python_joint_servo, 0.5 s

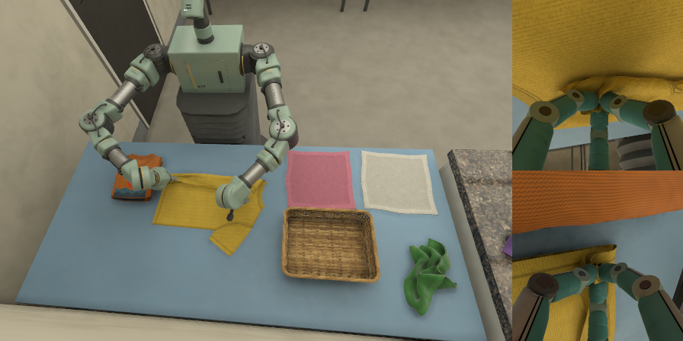R joints 88 30 -99 83 -110 120 42, 454 -171 827, -47 0 -88, -77 50 40, 1, tips 0 -8 147, 7 5 148, -8 5 147. L joints 88 20 -99 64 -113 126 -74, 507 148 830, -47 0 -88, 26 -96 -14, 3, tips 0 12 146, 9 -3 146, -7 -2 146. Torso joints 281. Base. Camera 968 315 1835, -49 -10 -87, -8 99 -7
right.servo_j([1.527, 0.520, -1.719, 1.446, -1.917, 2.090, 0.731])
right.gripper.move(0.001)
right.move_thumb(0.000, -0.008, 0.147)
right.move_index(0.007, 0.005, 0.148)
right.move_middle(-0.008, 0.005, 0.147)
left.servo_j([1.530, 0.352, -1.724, 1.108, -1.970, 2.195, -1.288])
left.gripper.move(0.003)
left.move_thumb(0.000, 0.012, 0.146)
left.move_index(0.009, -0.003, 0.146)
left.move_middle(-0.007, -0.002, 0.146)
torso.move(0.281)
base.move(0.000, 0.000, 0.000)

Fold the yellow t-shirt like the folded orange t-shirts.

right.servo_j([1.566, 0.574, -1.691, 1.597, -1.899, 2.098, 0.830])
right.gripper.move(0.048)
right.move_thumb(0.000, 0.025, 0.122)
right.move_index(-0.032, -0.019, 0.107)
right.move_middle(0.029, -0.017, 0.109)
left.servo_j([1.585, 0.465, -1.621, 1.400, -1.992, 2.270, -1.125])
left.gripper.move(0.042)
left.move_thumb(0.000, -0.019, 0.124)
left.move_index(-0.028, 0.016, 0.110)
left.move_middle(0.031, 0.018, 0.108)
torso.move(0.278)
